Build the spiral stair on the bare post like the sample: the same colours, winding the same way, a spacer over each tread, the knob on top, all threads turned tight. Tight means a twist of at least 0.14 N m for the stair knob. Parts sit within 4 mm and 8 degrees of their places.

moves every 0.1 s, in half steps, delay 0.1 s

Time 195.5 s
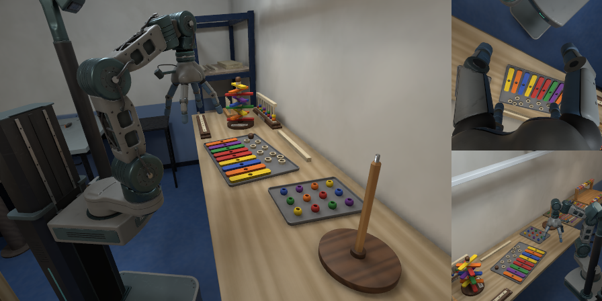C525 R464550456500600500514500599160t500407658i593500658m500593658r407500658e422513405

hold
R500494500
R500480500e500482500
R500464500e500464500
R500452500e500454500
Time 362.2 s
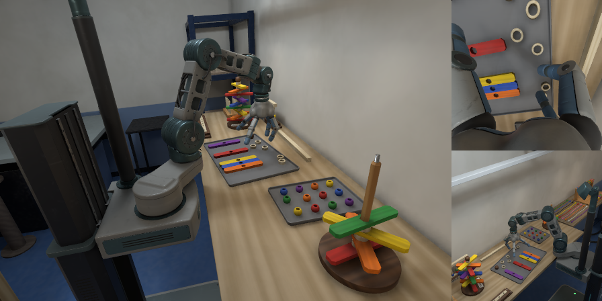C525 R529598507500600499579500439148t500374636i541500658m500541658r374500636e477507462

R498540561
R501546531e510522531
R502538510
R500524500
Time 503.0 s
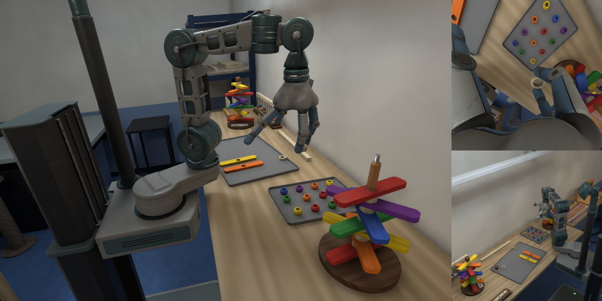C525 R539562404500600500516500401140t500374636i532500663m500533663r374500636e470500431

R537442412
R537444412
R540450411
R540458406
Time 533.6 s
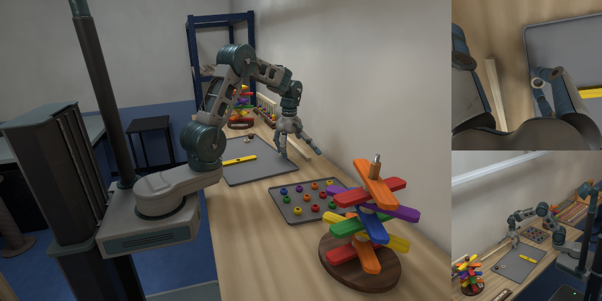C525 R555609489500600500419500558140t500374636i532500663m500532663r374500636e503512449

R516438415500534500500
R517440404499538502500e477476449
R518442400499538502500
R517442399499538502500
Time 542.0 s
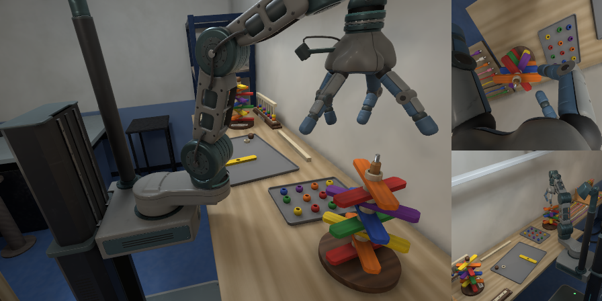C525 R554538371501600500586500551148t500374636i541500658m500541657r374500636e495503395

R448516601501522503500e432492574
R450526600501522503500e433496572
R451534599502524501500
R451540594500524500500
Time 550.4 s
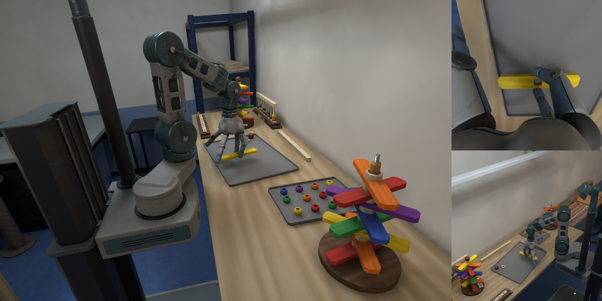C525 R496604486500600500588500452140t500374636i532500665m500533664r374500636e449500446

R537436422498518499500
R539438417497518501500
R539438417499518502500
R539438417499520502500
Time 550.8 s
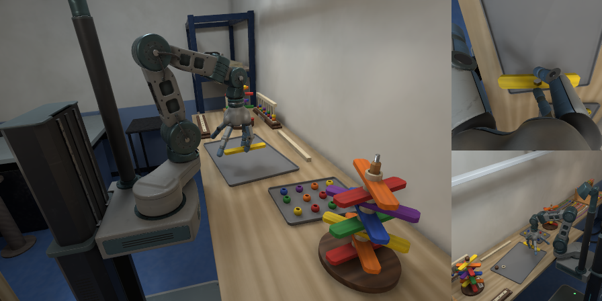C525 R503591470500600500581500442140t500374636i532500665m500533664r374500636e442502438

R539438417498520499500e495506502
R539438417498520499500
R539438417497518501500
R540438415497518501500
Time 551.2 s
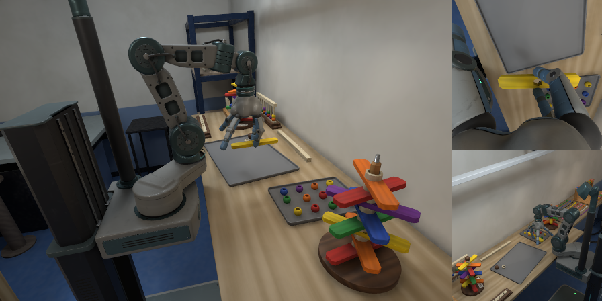C525 R511578453501600501573500431140t500374636i532500665m500533664r374500636e441503438

R540438415499520502500
R539438417500520500500
R541438418500520500500
R541438418498518499500
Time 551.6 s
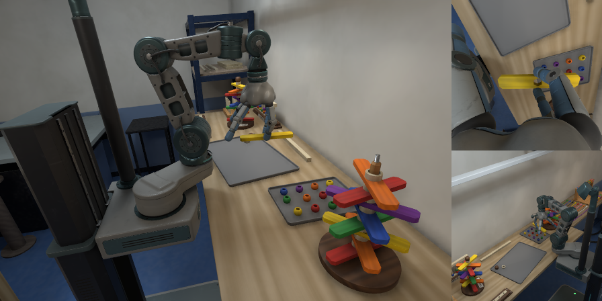C525 R519565435500600500563500422140t500374636i532500665m500533664r374500636e447503438

R541438418500518500500
R539438417500518500500
R541442413500520500500
R543450410498520499500
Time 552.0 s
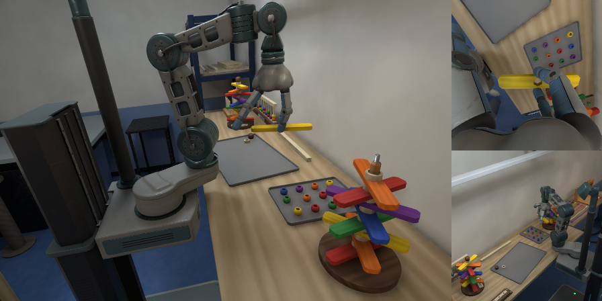C525 R527552418500600500552500415140t500374636i532500665m500533664r374500636e458502434

R545456409500520500500
R547464405499520502500
R548472403499520502500
R547482401498520499500
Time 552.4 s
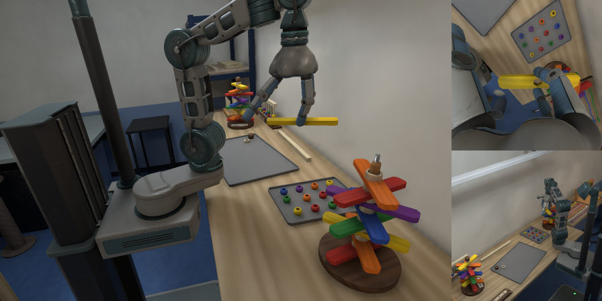C525 R536542400500600500539501408140t500374636i532500665m500533664r374500636e473501425

R550490400499520497500
R550500400498520499500
R550506400498518499500
R548512399500518500500
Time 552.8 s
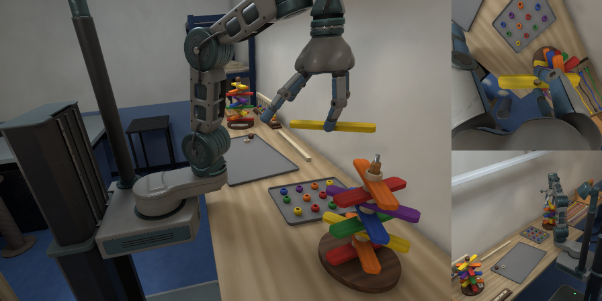C525 R546539379500600500525500403140t500374636i532500665m500533664r374500636e488502411

R546514402501518498500
R543516410499518497500
R538514425498514499500
R527508448498510499500
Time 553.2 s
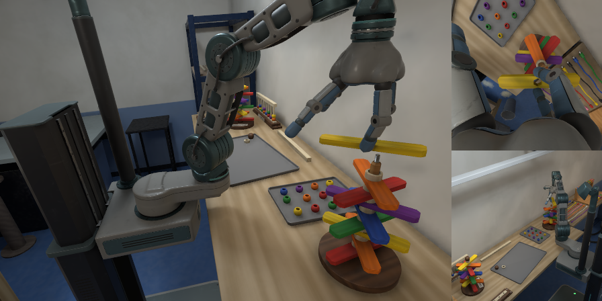C525 R556542358500600500512500401140t500374636i532500665m500533664r374500636e501506395

R515506467
R507502486499502497500
hold
hold
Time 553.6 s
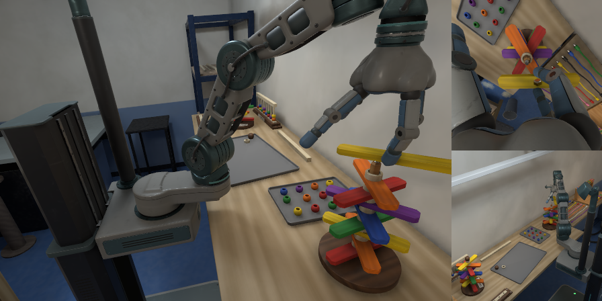C525 R560543351500600500508500400140t500374636i532500665m500533664r374500636e507510388

hold
hold
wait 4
R502500514500502500500
R503502530500504500500
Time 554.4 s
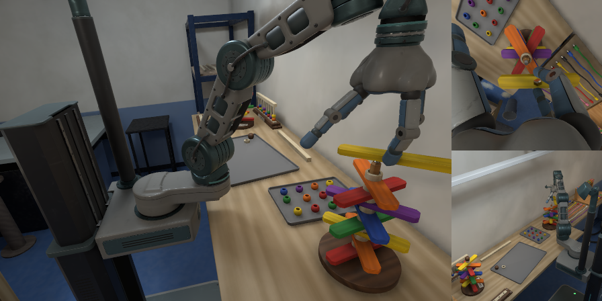C525 R560543351500600500507500400140t500374636i532500665m500533664r374500636e506509388

R505504546500506500500
R505508551
R503518537500504500500
R501526521
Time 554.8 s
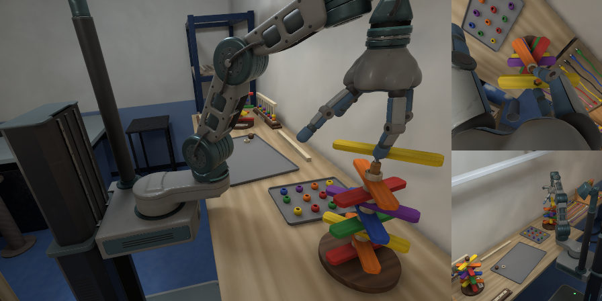C525 R561545360500600500504500400140t500374636i532500665m500533664r374500636e505508394

R501528507
R499524502
R500520500
R498516499
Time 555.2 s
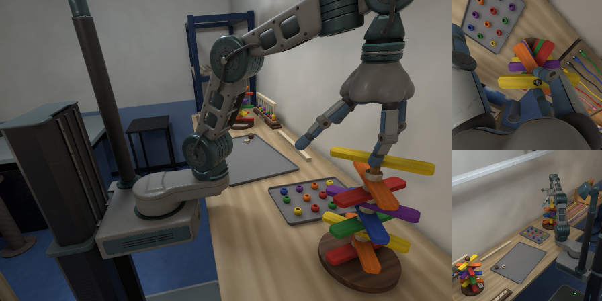C525 R561550361500600500503500400140t500374636i532500665m500533664r374500636e503507398

R500510500
hold
hold
hold
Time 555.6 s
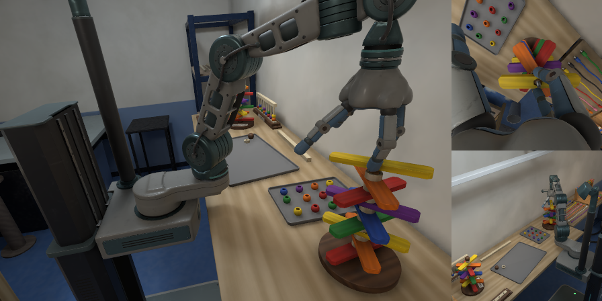C525 R561552361500600500503500400141t500374636i531500665m500533664r374500636e502507399

R500506500
R500512500
R500514500
R500512500
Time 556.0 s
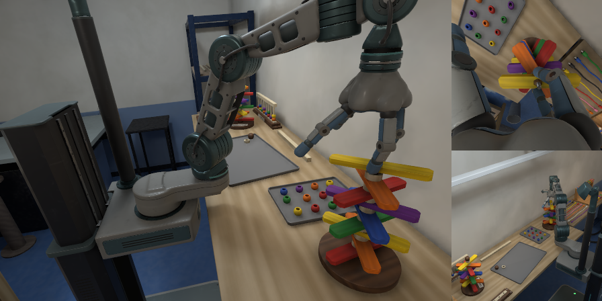C525 R561554361500600500503500400141t500374636i531500665m500533664r374500636e502507399

hold
R500502500
hold
hold
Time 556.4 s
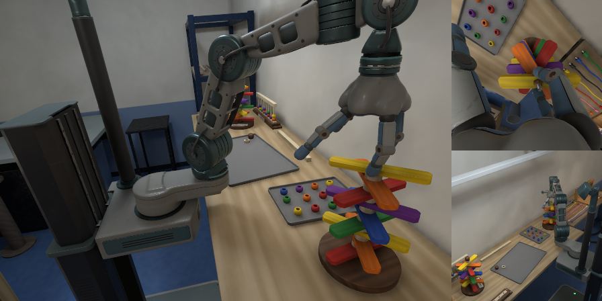C525 R561555361500600500503500400141t500374636i531500665m500533664r374500636e502507399

Ri504500499m500504499
hold
Rm500504499
Ri504500499m500504499
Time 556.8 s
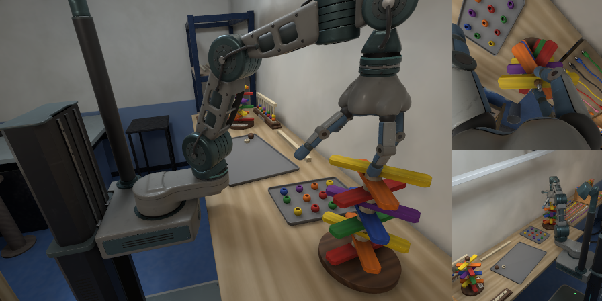C525 R561555361500600500503500400144t500374636i534500664m500536663r374500636e502507399

Ri504500499m500504499
Ri504500499m500504499
Ri504500499m500504499
Ri504500499m500504499
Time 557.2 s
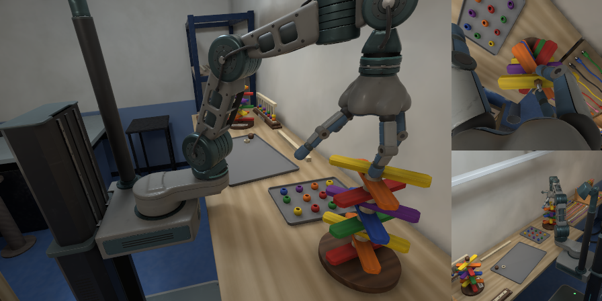C525 R561555361500600500503500400148t500374636i539500663m500541662r374500636e502507399

Ri504500499m500504499
Ri504500499m500504499
Ri504500499m500504499
Ri504500499m500502499
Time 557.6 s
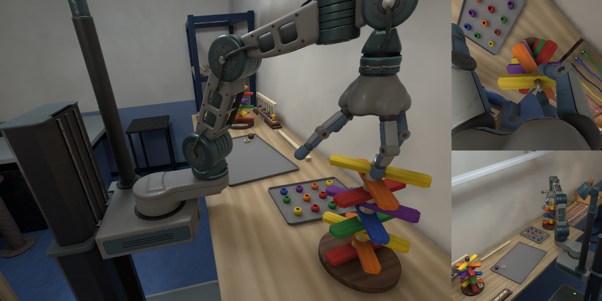C525 R561555361500600500503500400152t500374636i543500662m500545661r374500636e502507399

Ri504500499m500500499
R495496506i500500498m500496498
R484490515i498500498m500496498
R469480534i496500498m500496498
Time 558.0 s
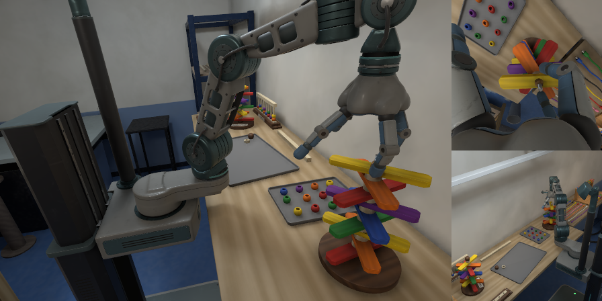C525 R560555362500600500503500400152t500374636i545500660m500544660r374500636e501506400

R451472557i496500498
R445478578m500499499
R451492594
R461508601501502503500
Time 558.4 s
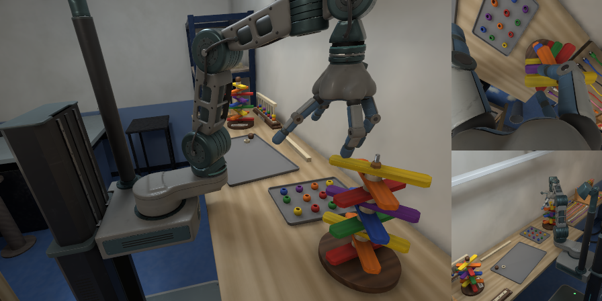C525 R551550375501600500503500400149t500374636i541500658m500541658r374500636e492503409

R471520603
R474528605
R477530604
R477530604500502500500e454498556
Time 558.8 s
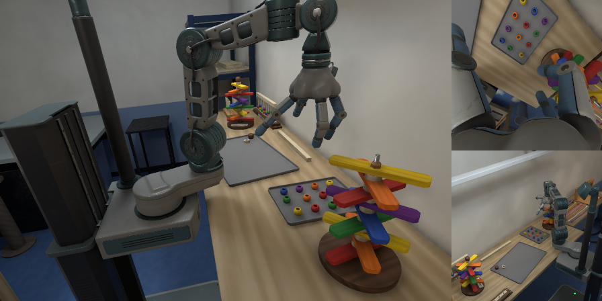C525 R544555397500600500502500400149t500374636i541500658m500541658r374500636e480501423

R477528604e457500553
R476528606
R477528604500502500500
R477530604
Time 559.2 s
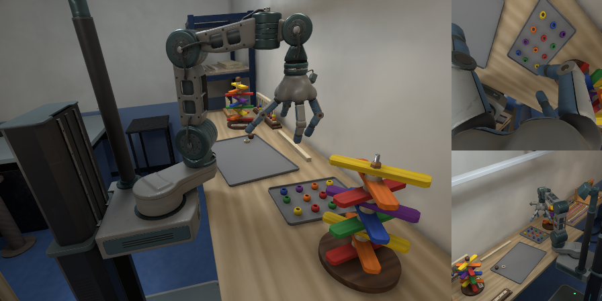C525 R540561418500600500501500400149t500374636i541500658m500541658r374500636e470501433

R475530603
R475530603502500501500
R478528602502502501500
R477530604
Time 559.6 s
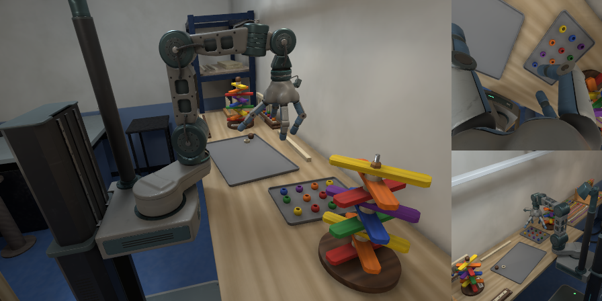C525 R535568440500600500500500400149t500374636i541500658m500541658r374500636e463501439

R477530604
R477530604
R477528604501502498500
R477530604
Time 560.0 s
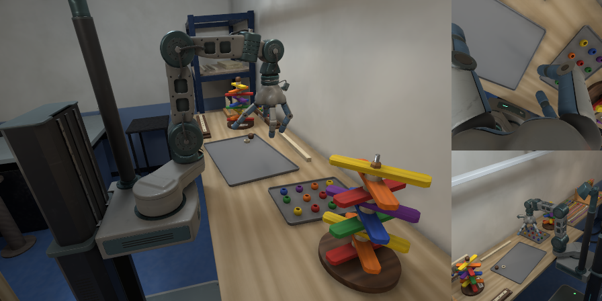C525 R530574462500600499499499400149t500374636i541500658m500541658r374500636e461501444

R475530603
R476530602502500501500
R478530602
R479530605503502499500
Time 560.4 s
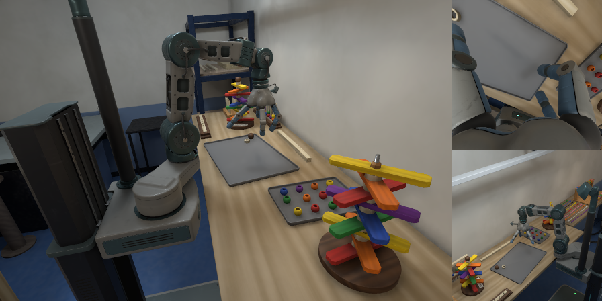C525 R525580484500600499498499400149t500374636i541500658m500541658r374500636e462502450

R477530604
R475528603
R477530604500500500500
R477530604
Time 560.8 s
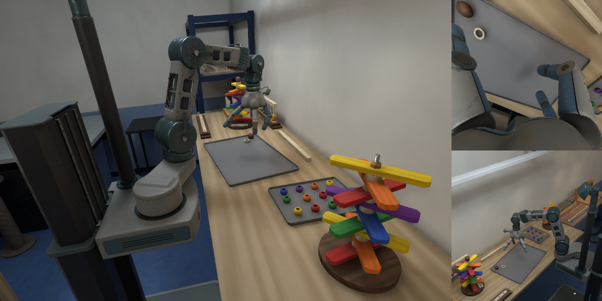C525 R520587506500600499497499400149t500374636i541500658m500541658r374500636e465504460

R477530604502502501500
R478530602503502499500
R478530602
R478530602
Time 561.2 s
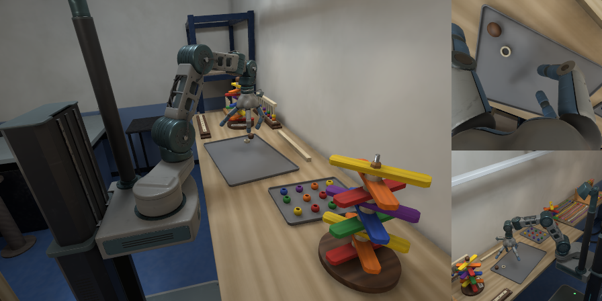C525 R515593528500600499495499400149t500374636i541500658m500541658r374500636e470511473

R480530599503502499500
R484538581
R490550553
R498550528
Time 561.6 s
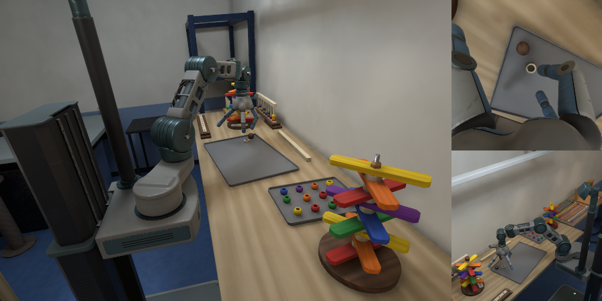C525 R511601546500600499494499400149t500374636i541500658m500541658r374500636e472521486

R502538510
R502522501
hold
hold
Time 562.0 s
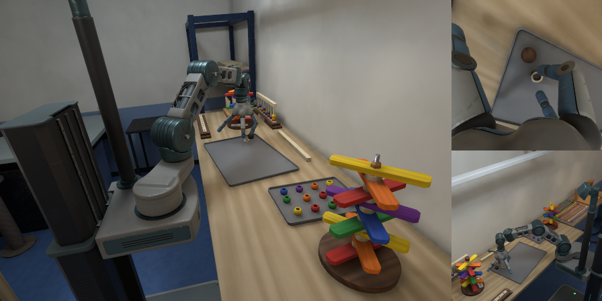C525 R510608549500600500494500400149t500374636i541500658m500541658r374500636e473525490

hold
hold
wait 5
R500506500500504500500
R500514500500510500500
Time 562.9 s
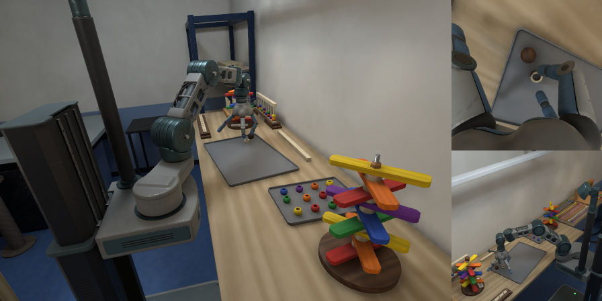C525 R511608549500600500494500400149t500374636i541500658m500541658r374500636e473524489

R500522500499512502500
R500526500500512500500e498514510
R501528498
R498524499
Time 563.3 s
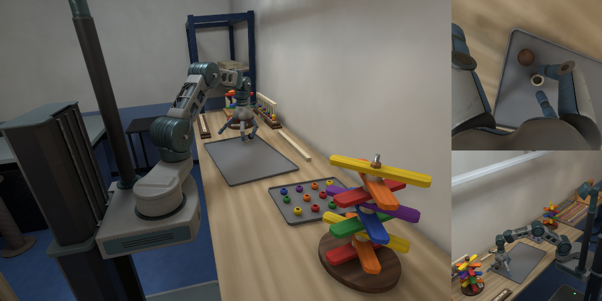C525 R511613549500600500486500401149t500374636i541500658m500541658r374500636e473526490

R500512500500500500500
hold
hold
R500500500
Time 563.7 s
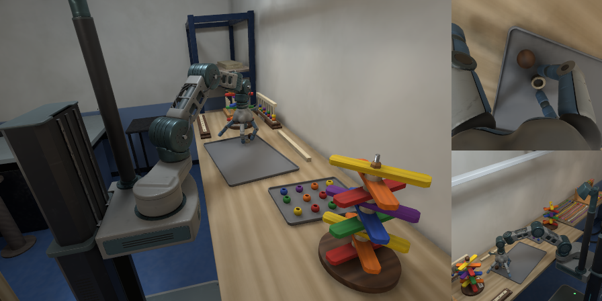C525 R510615549500600500486500401149t500374636i541500658m500541658r374500636e473527491

hold
Ri497500501m500497501
hold
Ri497500501m500497501
Ri497500501m500497501
Ri497500501m500497501
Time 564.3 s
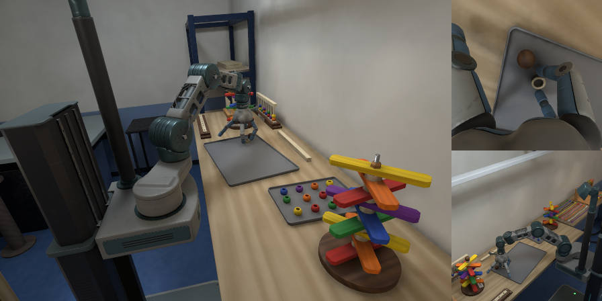C525 R511615549500600500486500401146t500374636i538500659m500538659r374500636e473527491

Ri497500501m500497501
Ri497500501m500497501
Ri497500501m500497501
Ri497500501m500497501
Ri497500501m500497501
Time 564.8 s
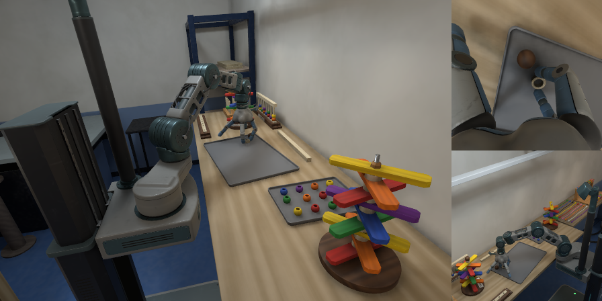C525 R511615549500600500486500401142t500374636i534500660m500535660r374500636e473527491

Ri497500501m500497501
Ri497500501
Rm500497501
Ri497500501
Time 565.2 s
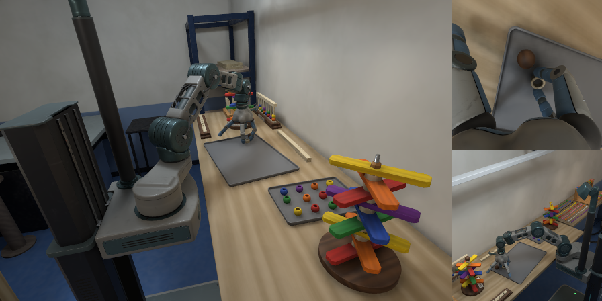C525 R511615549500600500486500401140t500374636i532500662m500533662r374500636e473527491

hold
Rm500497500
Ri496500500m500497500
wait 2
R500498500
R500494500
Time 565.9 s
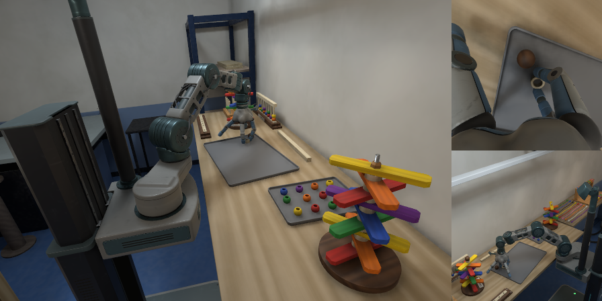C525 R511615549500600500486500401140t500374636i531500663m500533663r374500636e473527491

R500490500
R500486500
R500488500
hold
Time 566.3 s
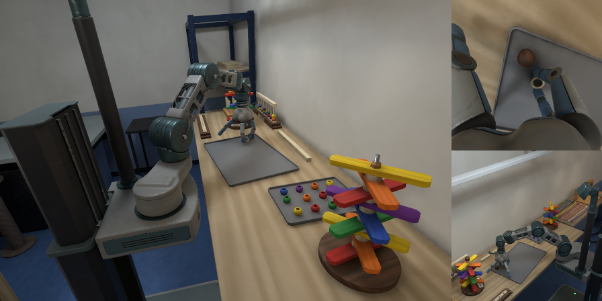C525 R510613549500600500486500401140t500374636i531500664m500533663r374500636e473527491

hold
hold
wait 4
R500482496
R503466488
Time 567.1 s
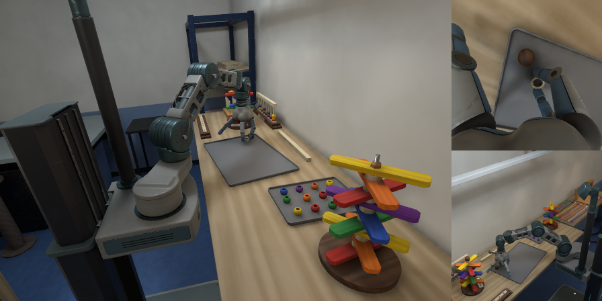C525 R510612549500600500486500401140t500374636i531500664m500533663r374500636e473526491

R509454462
R517454435
R522456411
R526460399
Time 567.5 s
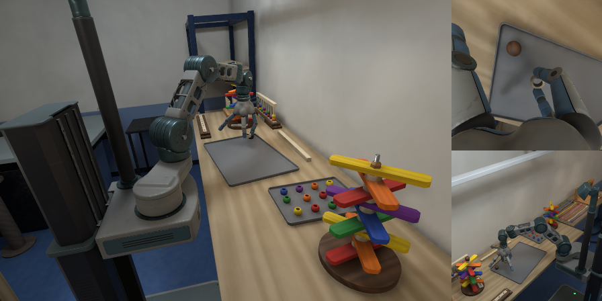C525 R513603539500600500486500401140t500374636i531500664m500533663r374500636e472520485

R526462395
R526462393
R526462393
R525464395
